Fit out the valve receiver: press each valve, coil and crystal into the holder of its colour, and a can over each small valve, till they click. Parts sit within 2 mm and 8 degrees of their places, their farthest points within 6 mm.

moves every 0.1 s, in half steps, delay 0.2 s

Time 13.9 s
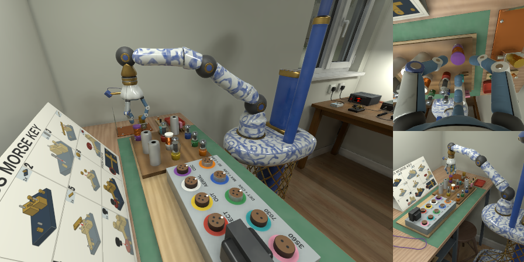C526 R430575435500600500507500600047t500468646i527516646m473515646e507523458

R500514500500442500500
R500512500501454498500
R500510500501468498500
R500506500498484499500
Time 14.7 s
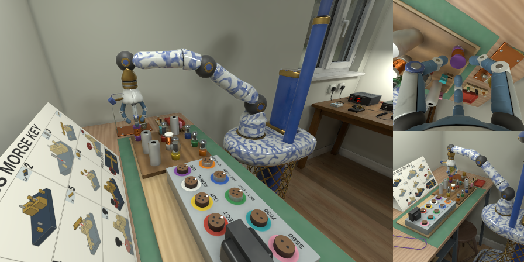C526 R430578435500600500459500591047t500468646i527516646m473515646e507523460

hold
R500500500
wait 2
R502514501
R502528501
R502532501
R502532501t500502500i499499500m502499500
R500526500t500505500i497498500m504498500
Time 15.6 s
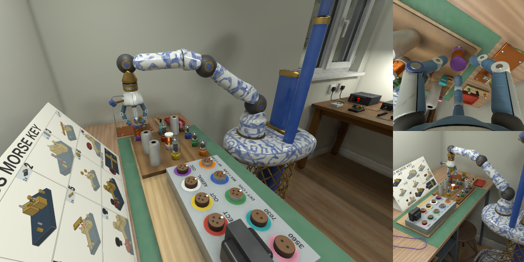C526 R431582435500600500459500591047t500468646i527516646m473515646e508522460

R500518500
R500510500t500504500i497498500m503498500
R500502500t500504500i497498500m503498500
Rt500504500i497498500m503498500
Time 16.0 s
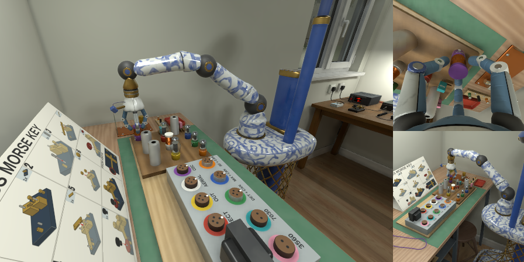C526 R431588435500600500459500591040t500473646i525515646m476514646e507522460

Rt500504500i497498500m503498500
Rt500504500i497498500m504498500
Rt500499500i497498500m500501500
Rt500514494i483490492m517490492
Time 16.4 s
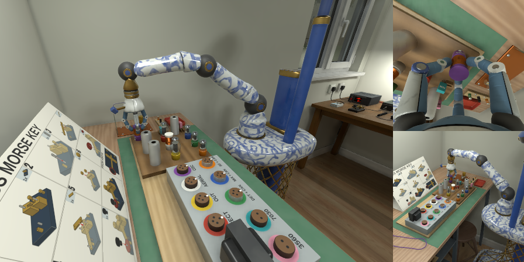C526 R431588435500600500459500591033t500477647i522513646m479512646e507522460

Rt500528484i467481477m533481476
Rt500533480i463479470m538478469
R500496500500498500500
R500478500500496500500i463479470m537478469
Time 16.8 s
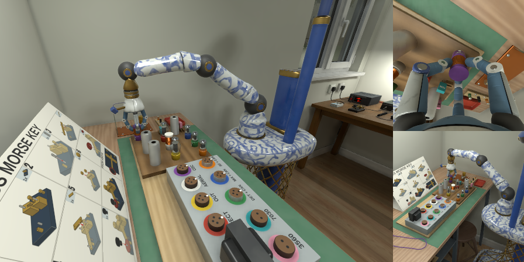C526 R431588435500600500459500591028t500479646i520511645m481511646e507522460

R500454500500492500500t500531480m538477468
R504428498500476500500t500532480i462478469m539477467
R508412493500458500500t500532479i462478468m539476466
R521410475500444500500t500534477i460477464m541475462
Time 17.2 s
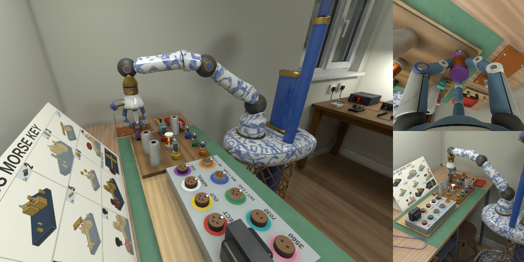C526 R431581435500600500454500589027t500480645i519511645m481511645e508522460

R535420458501436498500
R549436443501430498500
R557452436501424498500
R560466435499424497500
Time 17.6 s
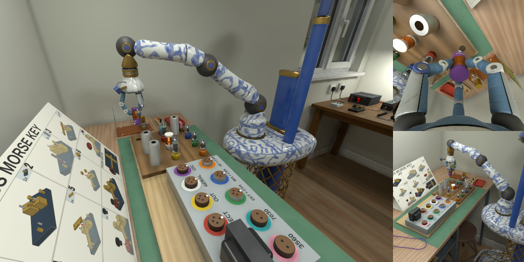C526 R436562428500600500420500560027t500480645i519512645m481511645e511520456

R557478436498426499500
R554486437498424499500
R555488435499424497500
R555494435501424498500
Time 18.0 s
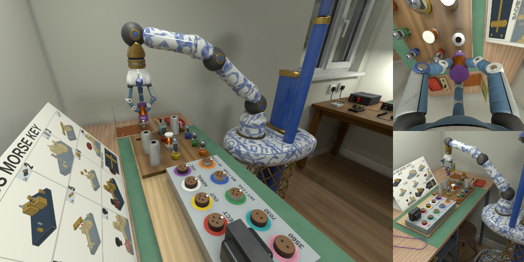C526 R449556414499600500400499506027t500480645i519512645m481511645e519512453

R555498435500424500500
R558500434498424499500
R557504436499424497500e511496488
R557510431499424497500
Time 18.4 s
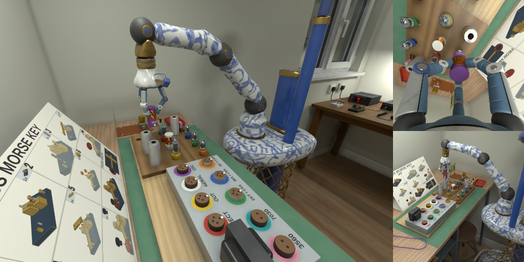C526 R462555400499600500414499450027t500480645i519512645m481511645e524509449

R561514429498424499500
R564520428500426500500
R562526427500430500500
R558538430499436497500
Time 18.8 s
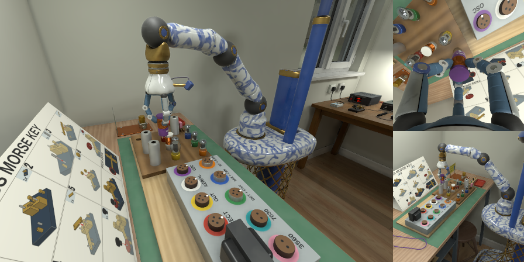C526 R475557384500600500456500410027t500480645i519512645m481511645e527509445

R552544440498448499500
R537544459498462499500
R518536480500478500500
R507522492500490500500
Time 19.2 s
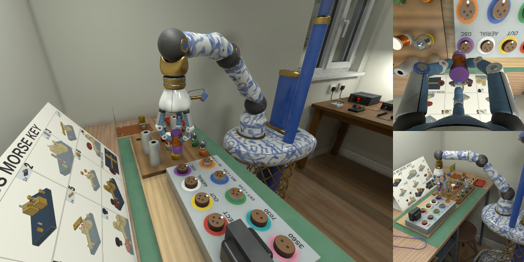C526 R488566370500600500499500400027t500480645i519512645m481511645e528511440

hold
hold
hold
hold
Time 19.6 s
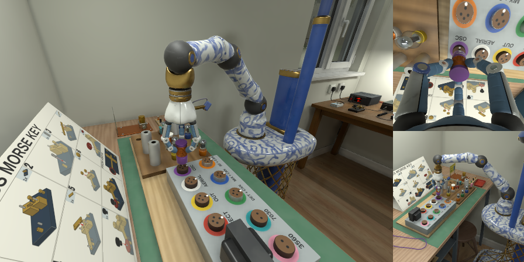C526 R489570369500600500506500400027t500480645i519512645m481511645e528511439

R500500500
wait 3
R502502501500494500500
R502506501500488500500
R502510501
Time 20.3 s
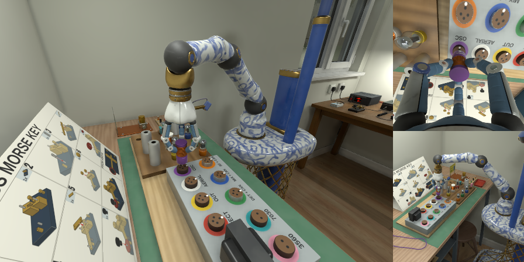C526 R489570369500600500507500400027t500480645i519512645m481511645e528511439

R500514500
R500514500
R500512500
hold
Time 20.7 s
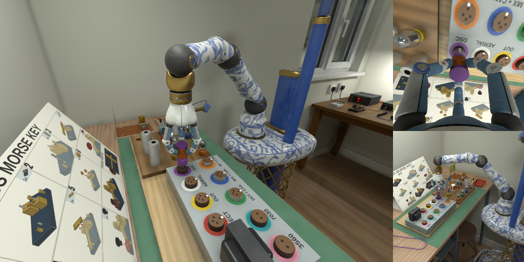C526 R489573369500600500511500401027t500480645i519512645m481511645e528511440

hold
hold
R501510503t500533478m541474461
R502522504
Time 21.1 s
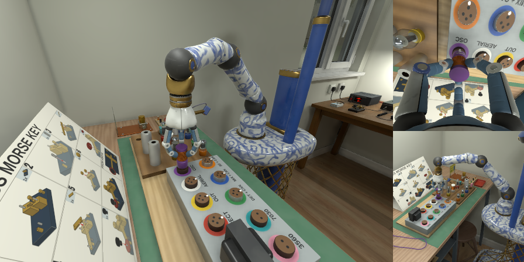C526 R489574369500600500511500401027t500480645i519512645m481511645e528511440

R501524503
R500526500i460478466m541475463
R498530499501498498500t500534477i461477465m541477464
R500532500
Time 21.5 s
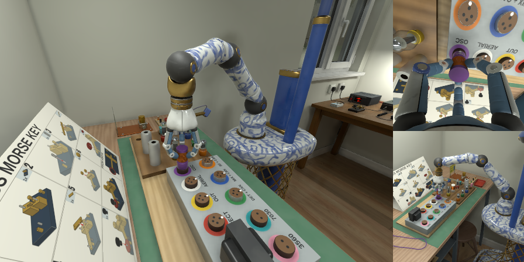C526 R490576369499600499511500401027t500480645i519511644m480511645e528511441

hold
R498532499
Rt500533478i462476467
hold
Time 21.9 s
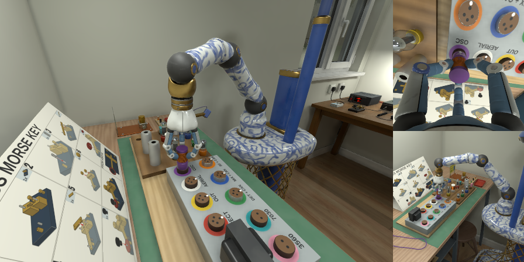C526 R490577369499600499512499401027t500481644i518512643m480511644e528511441

R498528499
R498518499
R498508499
R498500499
R498494499
R500494500
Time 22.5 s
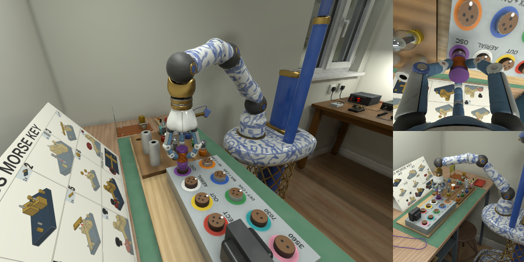C526 R490576369500600500512500401027t500480645i518512644m480511645e528511441

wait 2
R500498500t500519491i477486487m524486486
R500500500t500501500i499500500m501500500
Rt500499500i501500500m499500500
Rt500499500i501500500m500501500
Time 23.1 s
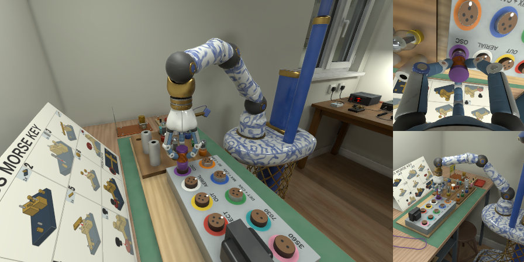C526 R490576369500600500512500401030t500478646i520512645m479512646e528511441

Rt500499499i501500499m500500499
Rt500498499i501501499m499501499
Rt500497499i502502499m498501499
Rm498501500
R500498500t500498501i501501501
R500496500t500497501i502500502m498501501
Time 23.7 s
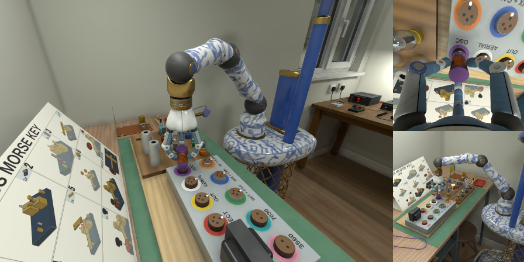C526 R490576369500600500512500401037t500474645i522514644m476513645e528511440

Rt500497501i503501502m498502501
Rt500497501
Ri502501501m499501501
Rm499501501
R500496500t500499500
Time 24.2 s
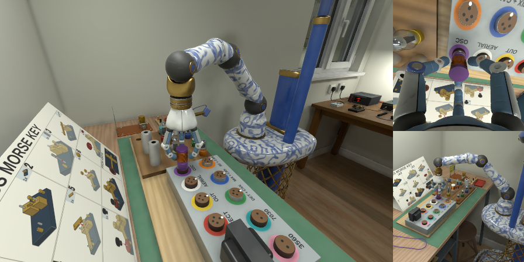C526 R490576369500600500512500401044t500470646i526515646m474515646e528511440

R499476502500502500500
R499456506499508502500
R491442525493518505500
R482440547484528512500
R476458567473534519500
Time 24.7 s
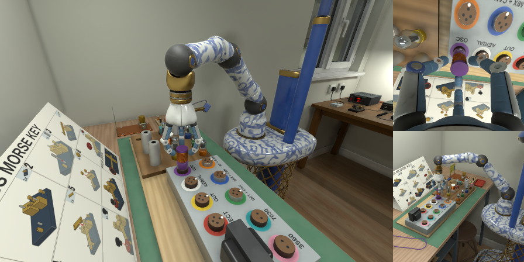C526 R489569370499600499508499400045t500469646i526516647m474516647e530508443

R474480575466536524500t500497500i503501500m497501500
R473496581465540526500t500495500i504502500m496502500
R471502584468546521500i504502500
R466508593476552510500t500498500
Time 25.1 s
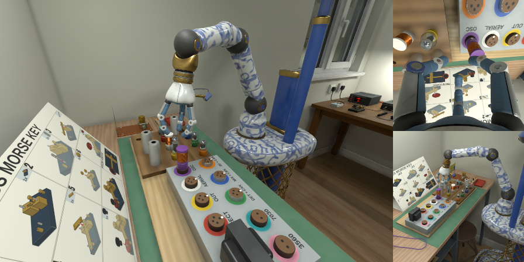C526 R483562384481596480483477404048t500468646i527516647m472516647e545492463

R461512597483556497500
R458516598492558486500
R460518595501556478500
R462518584511548469500
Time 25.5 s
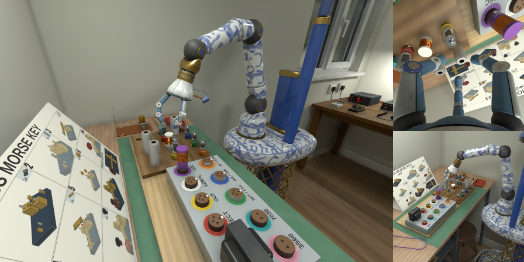C526 R475564405467591475448461424054t500465646i530518647m470517647e555488470

R464520576517542461500
R464524572521536459500
R467526571519532462500e414538497
R475526557511524476500
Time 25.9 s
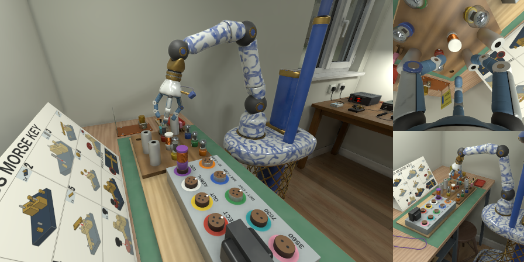C526 R467568423485599492418483446054t500465646i530518647m470518647e541493469

R483522539505514491500
R494514519502506497500
hold
hold
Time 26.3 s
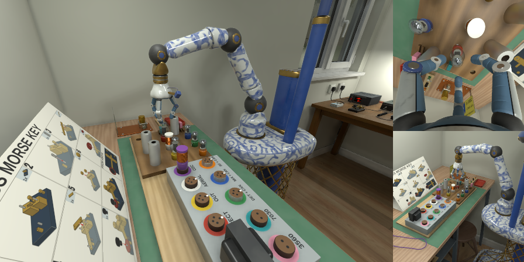C526 R462573434500600500409500459054t500465646i530518647m470518647e533497470

hold
hold
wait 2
R500516500
R500534500
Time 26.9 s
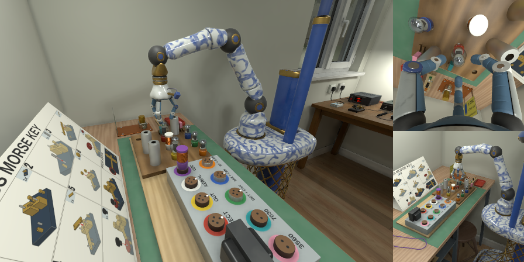C526 R462574434500600500409500459054t500465646i530518647m470518647e533497470

R498544499
R500544500t500502500i497498500m503498500
R500534500t500504500i495497500m505497500
R500522500t500504500
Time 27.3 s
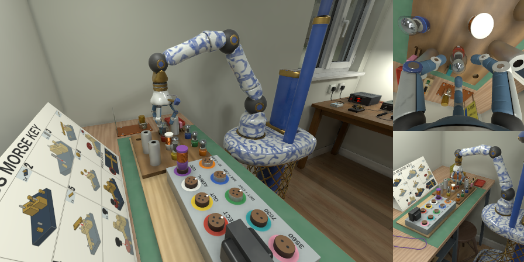C526 R462582434500600500409500459053t500465646i530518647m470517647e531498470

R501512498t500504500i495497500m505497500
Rt500504500i495497500m505497500
Rt500504500i495497500m505497500
Rt500504501i495497500m505497500
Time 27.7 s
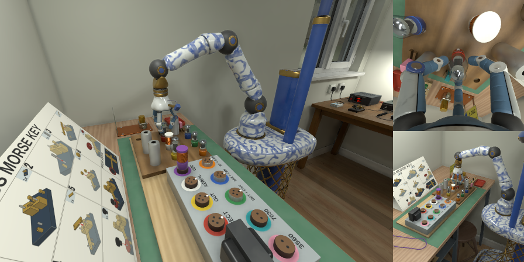C526 R462586434500600500409500459040t500471646i524514647m476514647e530499470

Rt500501500i498499499m502499499
Rt500515494i480489490m520489490
Rt500529484i465479474m535480474
Rt500537476i457475461m543475461
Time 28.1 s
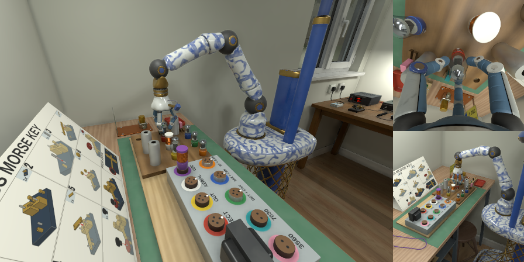C526 R462585434500600500409500459035t500473647i521513647m478512647e530499470

R502496501t500536477i458475462m542476462
R501482503t500535478m542476463
R499464502m542475463
R500442500500494500500t500534479
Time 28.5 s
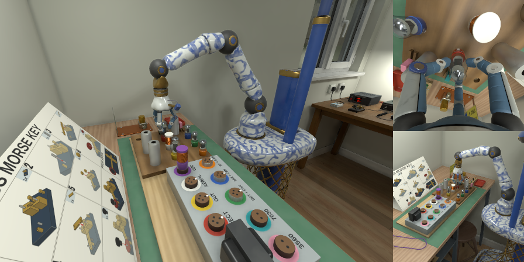C526 R462584434500600500409500459032t500475645i520513646m480513646e531498470

R503424499500486500500
R513416498500470500500
R524414498500454500500
R536426497500452500500
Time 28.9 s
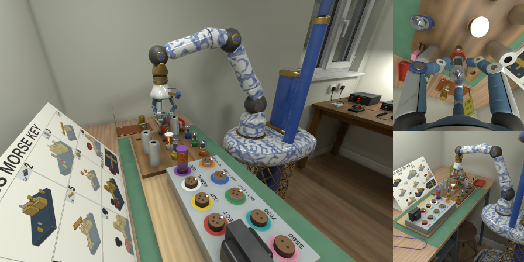C526 R463569434500600500415500448032t500475645i520513646m480512646e535496471

R544442495501460498500
R541464496501474498500
R531482497
R517492498501498498500
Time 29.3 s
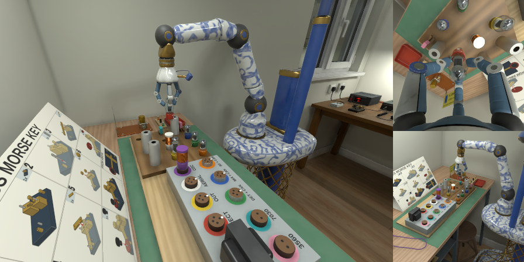C526 R472556433499600500434500425032t500475645i520513646m480512646e543492472

hold
hold
hold
hold
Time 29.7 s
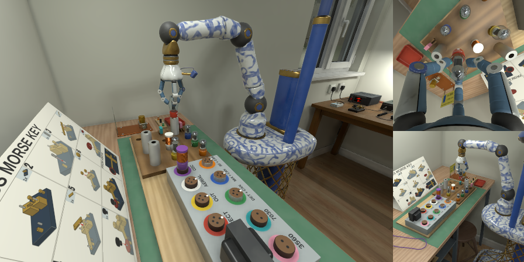C526 R474555433500600500435500424032t500475645i520513646m480512646e545491472

B500505500
R500500500 B499514500
B499524500
B499532500
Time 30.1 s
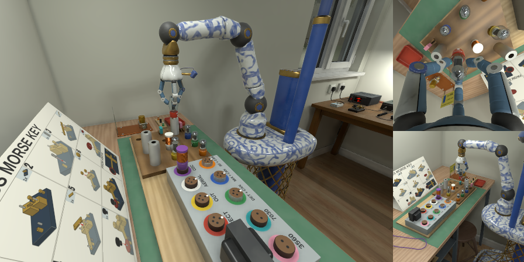C526 R475555431500600500435500424032t500475645i520513646m480512646e546491470

B498538500
B498543499
B498545499
B498544500
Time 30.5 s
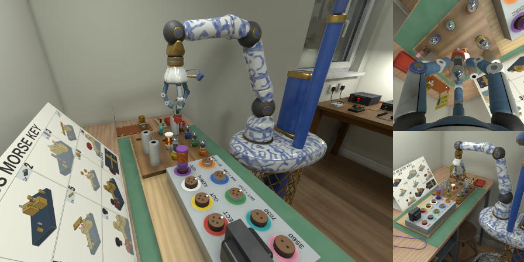C526 R483555416500600500434500424032t500475645i520513646m480512646e553491455

B498541500
B499537500
B499530500
B499520500
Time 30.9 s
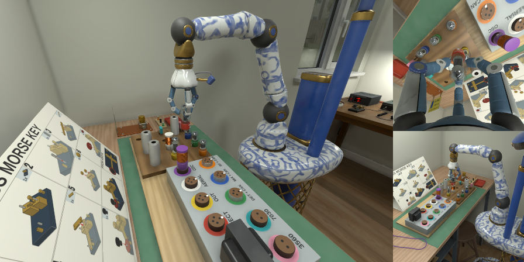C526 R491555400500600500434500425032t500475645i520513646m480512646e561491439

B499511499
Ri459473463
hold
hold
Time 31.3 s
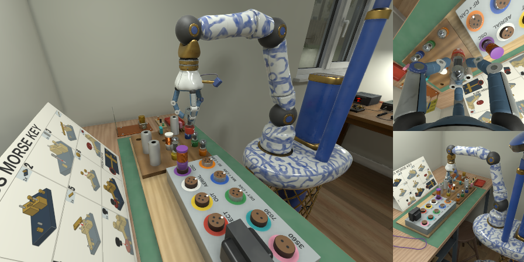C526 R493555395500600501434500425032t500475645i520513646m480512646e564491433

hold
hold
R511500481
R524500458500498500500
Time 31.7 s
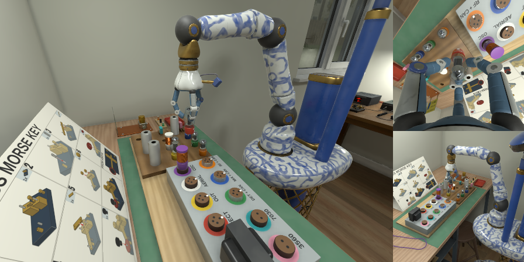C526 R493555395500600500434500425032t500475645i520512646m480512646e564491434

R536498433500494500500
R543498416500488500500
R543498405498482499500
R539500398497478501500
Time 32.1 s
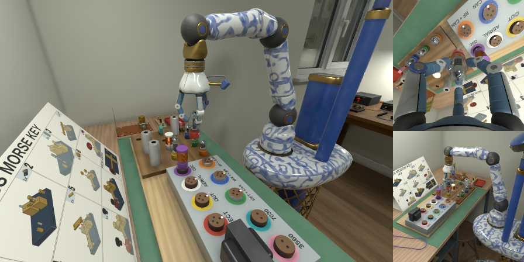C526 R501555381500600501438501422032t500475645i520512646m480512646e564491430

R534500395499472502500
R531502396500468500500
R525506395498464499500
R519508394498462499500
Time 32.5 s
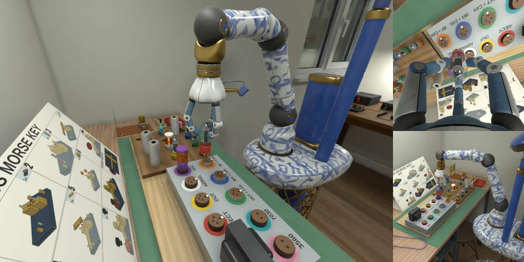C526 R509555359500600501456500410032t500475645i520512646m480512646e559495421

R515512393498462499500
R510522398498464499500
R506534404499472502500
R503542417499484502500
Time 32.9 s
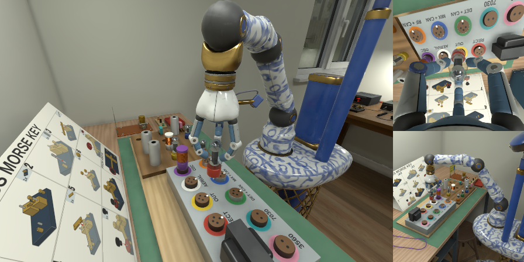C526 R512558335501600501483501401032t500475645i520512646m480512646e551506405

R502542444
R499538469497498501500
R497522489m541474463
R499506497
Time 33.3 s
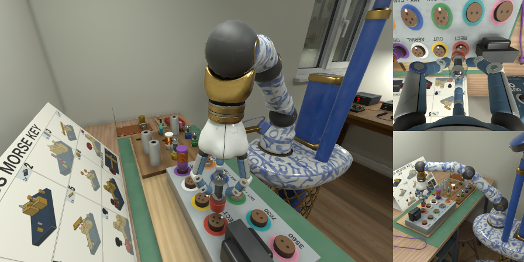C526 R513567322500600500491500400032t500475645i520512646m480512646e549516393

R500498500500500500500
hold
hold
hold
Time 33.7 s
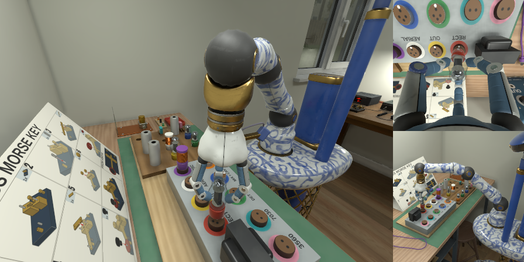C526 R513568321500600500491500400032t500475645i520512646m480512646e549516393

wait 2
R501504498500496500500
R502508497500494500500
R502512497500496500500
R502514501
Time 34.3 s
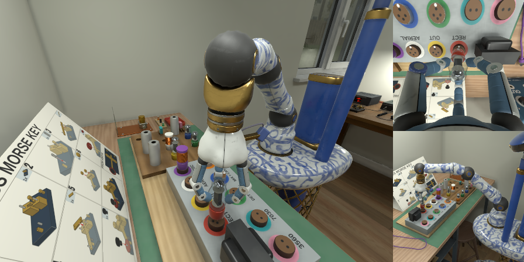C526 R513568321500600500493500400032t500475645i520512646m480512646e548516393

R501514503
R500514500
hold
hold
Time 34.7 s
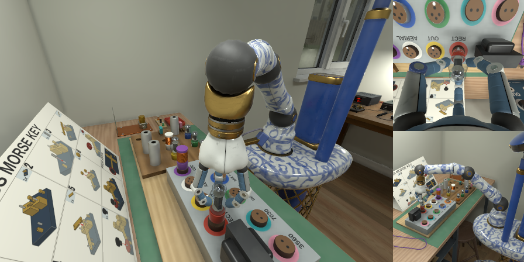C526 R513571321500600500494500400032t500475645i520512646m480512646e548516393

hold
R500514500
R500522500
R498526499
R500524500
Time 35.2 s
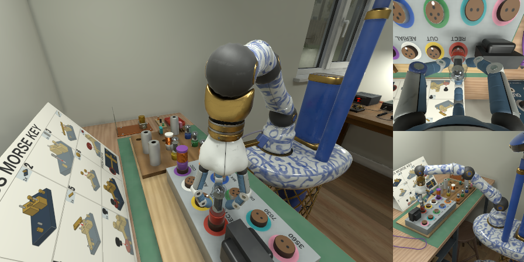C526 R513572321500600500494500400032t500475645i520512646m480512646e548516394

R500528500i459475463m542476463
R498530499
R498530499
hold
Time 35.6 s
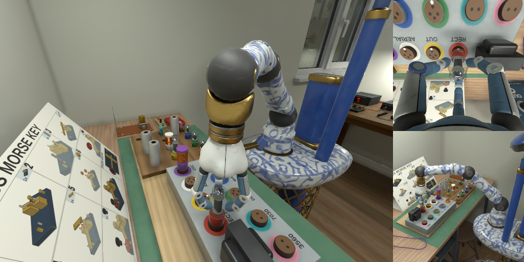C526 R513573321499600499494499400032t500475644i520513645m480513645e548516394

hold
R499518497t500519492i476485486m525485486
R499508497t500500501i499500500m501500500
R498504499t500499500i500501500m500501500
R500504500t500499499i501501500m499501500
Rt500499499
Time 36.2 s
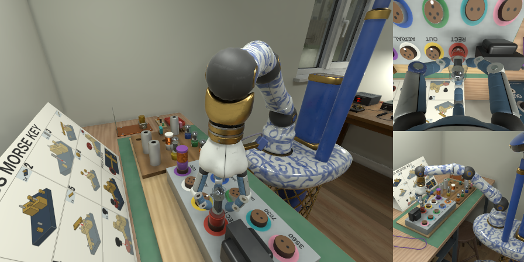C526 R513573321500600500494500400035t500473646i521514646m478513646e548516394

Rt500499500i501501500m499500500
Rt500499500m499500500
Ri501500500
R500496500
R500476500500498500500
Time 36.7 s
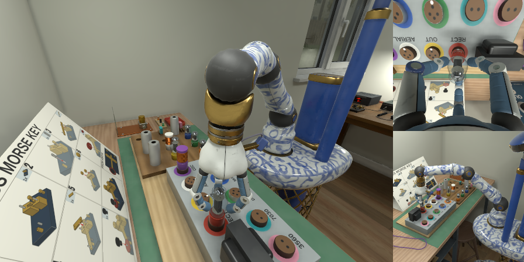C526 R513573321500600500494500400040t500471645i523515646m476514646e548516393

R499454506499494502500
R497442530492484507500t500499501i503501500m497501500e507458545
R496442555483472513500i504501500m497502500e517424595
R496458576476466523500t500498501m497501500e545402627
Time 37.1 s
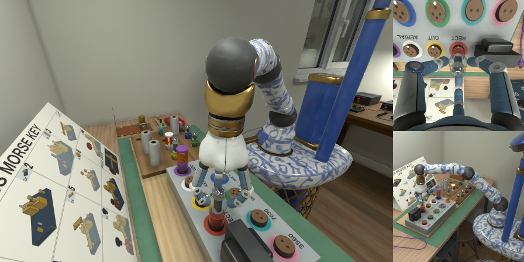C526 R513567322499600499498499400040t500470645i523515646m476514646e549512397

R499480582471464532500t500500501i499499500m501499500
R502494591475460536500t500502500i496497499m504497499
R501504599485456538500t500515495i481489492m520489492
R495512605503452531500t500502501i499499501m501499501
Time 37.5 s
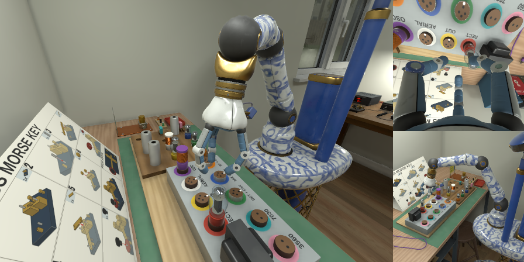C526 R511560338482596478525483405044t500469646i526515646m474515646e565492425

R493514609517450523500t500511497i487493495m513493495
R492518608527448518500t500494503i509505504m491505504
R493520606531446515500
R491522605534446505500t500493502
